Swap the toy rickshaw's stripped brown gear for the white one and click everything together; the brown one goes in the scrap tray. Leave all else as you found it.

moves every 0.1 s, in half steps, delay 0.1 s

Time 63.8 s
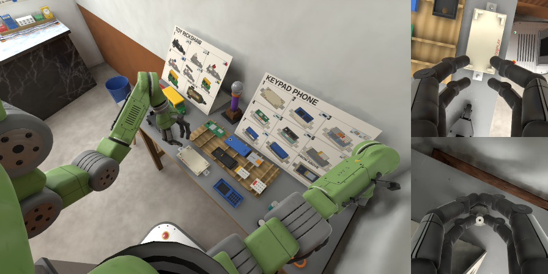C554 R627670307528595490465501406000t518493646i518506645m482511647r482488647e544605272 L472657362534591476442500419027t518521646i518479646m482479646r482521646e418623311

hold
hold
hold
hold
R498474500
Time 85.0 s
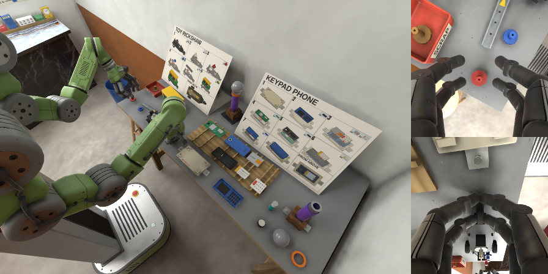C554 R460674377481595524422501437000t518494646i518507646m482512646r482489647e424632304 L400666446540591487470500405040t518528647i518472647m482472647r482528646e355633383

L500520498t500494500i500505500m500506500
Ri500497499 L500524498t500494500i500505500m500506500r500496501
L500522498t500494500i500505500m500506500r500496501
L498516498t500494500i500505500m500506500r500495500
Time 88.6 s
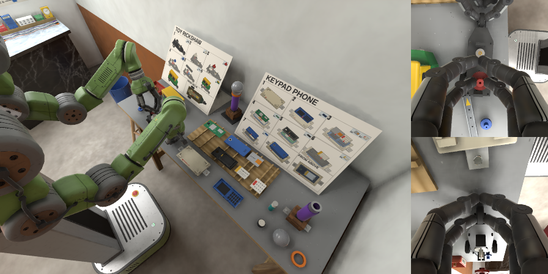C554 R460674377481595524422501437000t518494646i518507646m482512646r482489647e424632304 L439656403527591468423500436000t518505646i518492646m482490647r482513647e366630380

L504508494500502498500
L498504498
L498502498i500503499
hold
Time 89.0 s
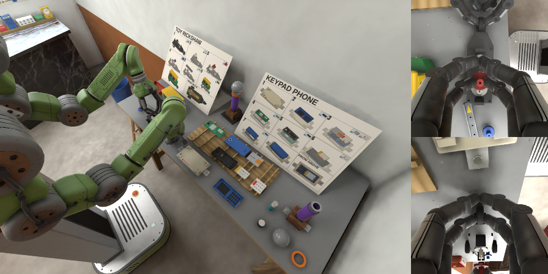C554 R460674377481595524422501437000t518494646i518507646m482512646r482489647e424632304 L440657401527591468422501437000t518505646i518492646m482490647r482513647e367632380

L500500500
hold
hold
L498502500
L498506500500502502500
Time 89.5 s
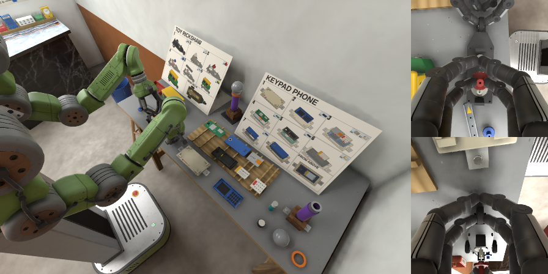C554 R460674377481595524422501437000t518494646i518507646m482512646r482489647e424632304 L440658402527591468422501437000t518505646i518492646m482490647r482513647e367632380

L498508500
L500508500500500500500
L500508500
Ri500496498 L498508498
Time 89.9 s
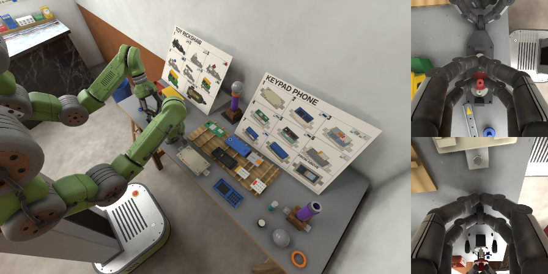C554 R460674377481595524422501437000t518494646i518507646m482512646r482489647e424632304 L440659402526591467422500438000t518505646i518492646m482490647r482513647e367632380

L498504498
hold
hold
hold
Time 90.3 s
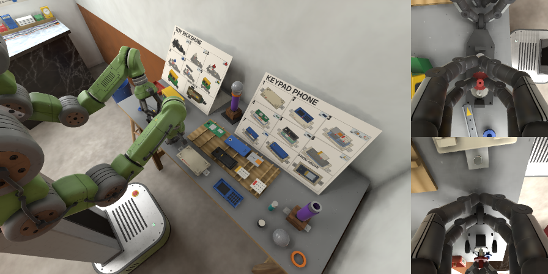C554 R460674377481595524422501437000t518494646i518507646m482512646r482489647e424632304 L440660402526591467422500438000t518505646i518492646m482490647r482513647e367633380

L500510498
L500518498
L498522498
L498522500
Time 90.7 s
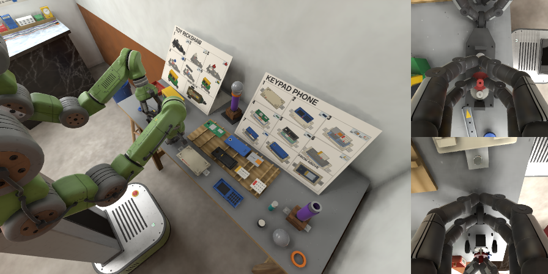C554 R460674377481595524422501437000t518494646i518507646m482512646r482489647e424632304 L440663402526591467422500438000t518505646i518492646m482490647r482513647e367634379

L498520500
L500514498
hold
hold
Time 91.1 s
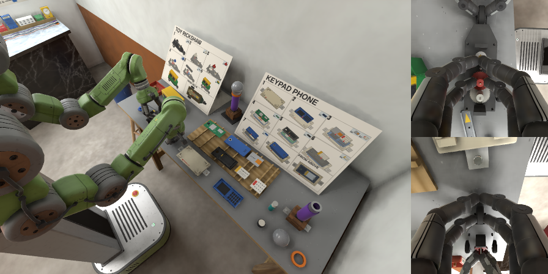C554 R460674377481595524422501437000t518494646i518507646m482512646r482489647e424632304 L440667402526591467422500438000t518505646i518492646m482490647r482513647e366636379

hold
Lt500498499m500507497r500493497
L498498500t500505501i500497500m500500499r500499499
Lt500518501i500485501m500488500r500510500
L498498500t500523501i500478501m500480500r500517500
L492486504t500521500i500480501m500481500r500517500
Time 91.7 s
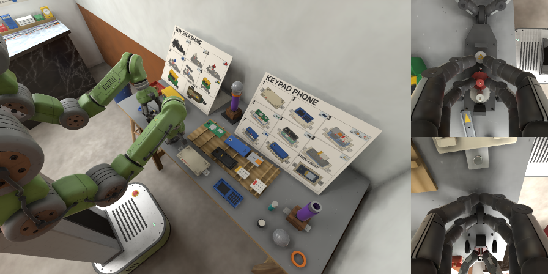C554 R460674377481595524422501437000t518494646i518507646m482512646r482489647e424632304 L440667402526591467422500438016t518516647i518484647m482484647r482518647e366636379

L482472512t500511499i500489499
L460470532i500496499
L440476548500502500500r500501500
L428486558
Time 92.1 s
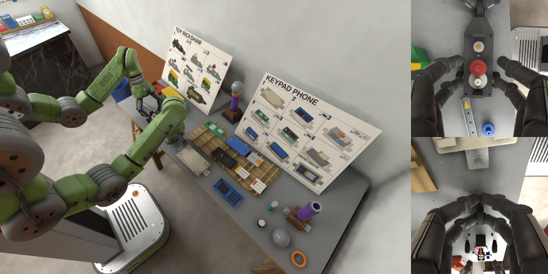C554 R460674377481595525422501437000t518494646i518507646m482512646r482489647e424632304 L435662407527591467422501438046t518531646i518469646m482469647r482532647e365634379

Ri500497499 L426494562
L426506560500502502500
L432514554
L450522538500502502500
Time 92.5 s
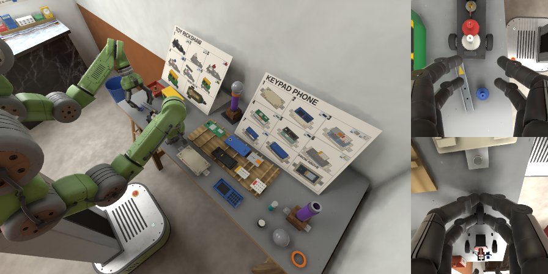C554 R460674377481595525422501437000t518494646i518507646m482512646r482489647e424632304 L420661419527590467421501439047t518532646i518469646m482468647r482531647e360628380

L472526522
L488520510
hold
L498500498
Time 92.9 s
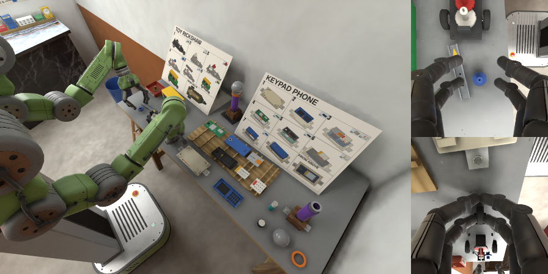C554 R460674377481595524422501437000t518494646i518507646m482512646r482489647e424632304 L414666424526590466421500439047t518532646i518469646m482468647r482531647e359628381

hold
Lt500498500i500502500m500503499r500497499
L500502500t500496500i500505500m500506499r500494499
L498506500t500496500m500505500r500495500
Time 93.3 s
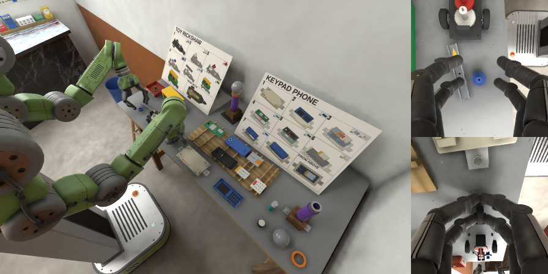C554 R460674377481595524422501437000t518494646i518507646m482512646r482489647e424632304 L414666424526591466421500439045t518531646i518470646m482470646r482530646e359628381

L498512498t500496500i500505500m500504500r500496500
L498518498t500496500i500504500m500504500r500496500e498506496
L500520498t500496500i500504500m500505500r500495500e498504496
Ri500496498 L500520498t500496500i500504500
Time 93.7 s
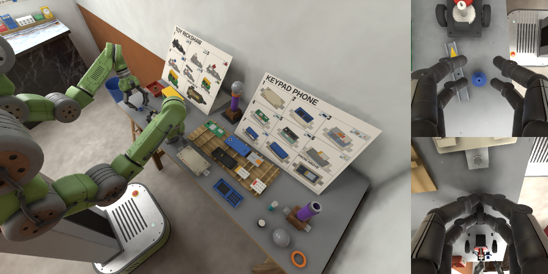C554 R460674377481595524422501437000t518494646i518507646m482512646r482489647e424632304 L414669424526591466421500439033t518525646i518476646m482475646r482524646e359629381

L500516498t500496500i500504500m500504500r500496500
L498510498t500496500i500504500m500504500r500495500
Lt500496500i500504500m500504500
Lt500496500i500504500m500504500r500496500
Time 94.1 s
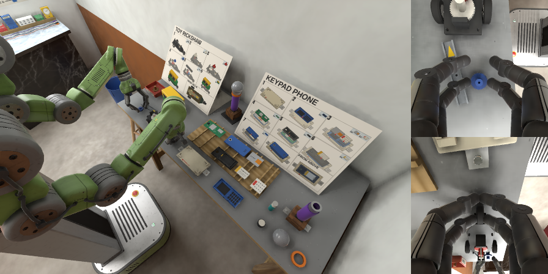C554 R460674377481595524422501437000t518494646i518507646m482512646r482489647e424632304 L414672424526591466421500439024t518520646i518480646m482480646r482519646e359630380

L500498500t500496500i500504500m500504500r500495500
Lt500496500i500504500m500504500
Lt500496500i500504500m500504500r500495500
Lt500496500i500504500m500505500r500495500
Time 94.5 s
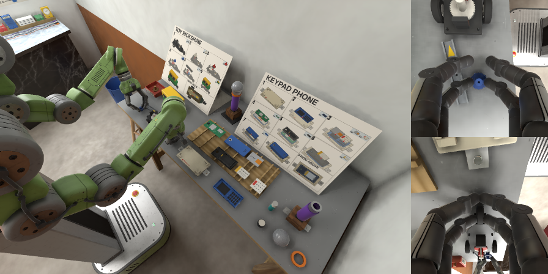C554 R460674377481595524422501437000t518494646i518507646m482512646r482489647e424632304 L414672424526591466421500439014t518515646i518485646m482485647r482515647e359630380

Lt500496500i500504500m500500499r500500499
Lt500496500i500504500m500500499r500500499
L500498498t500496500i500505500
L500496498t500496500i500505500
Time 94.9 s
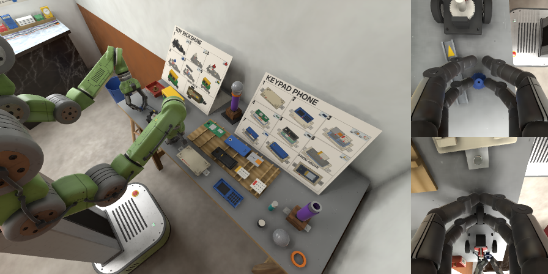C554 R460674377481595524422501437000t518494646i518507646m482512646r482489647e424632304 L414672424526591466421500439004t518510646i518490646m482484646r482515646e359630380

L498490498t500496500i500505500
L498482498t500500501i500501500
L500474498t500496498i500508496m500509497r500491497
L500470498t500488493i500518489m500519491r500480491
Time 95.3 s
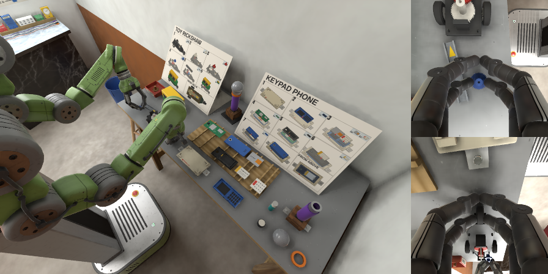C554 R460674377481595524422501437000t518494646i518507646m482512646r482489647e424632304 L414669424526591467421500439000t518507647i518493647m482484646r482515646e359629380

L500480498t500481488i500528482m500530484r500470484
Lt500487493i500520489m500523490r500477489
Lt500495497i500509496m500513495r500487495
Lt500502500i500501500m500505499r500495499
L498494500i500500499
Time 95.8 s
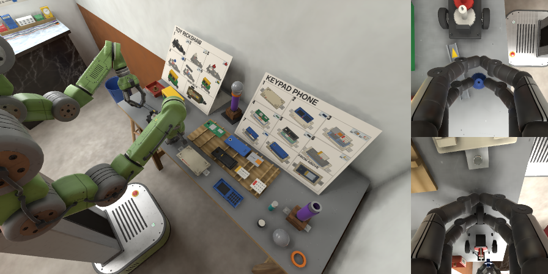C554 R460674377481595524422501437000t518494646i518507646m482512646r482489647e424632304 L414666424526591467421500439000t518506645i518495645m482484646r482514646e359627381

L500478498i500500499r500495498
Ri500497499 L502462496
L516456482t500491496i500512494m500516493r500484493
L532458468t500484491i500523487m500527486r500473486
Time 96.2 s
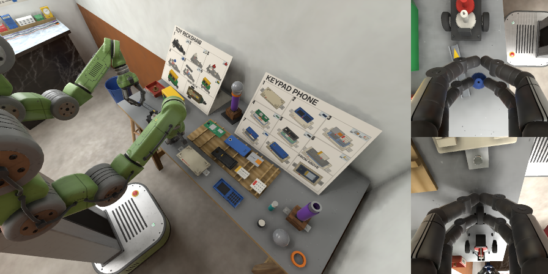C554 R460674377481595524422501437000t518494646i518507646m482512646r482489647e424632304 L414662424526591467421500439000t518508645i518494645m482484647r482514647e359625381

L550470452t500484491i500523486m500529485r500472485
L564480442t500491495i500513493m500519491r500481491
L570490436500498498500t500499499i500503499m500509496r500491496
L570494434t500502500i500498501m500505498r500495498
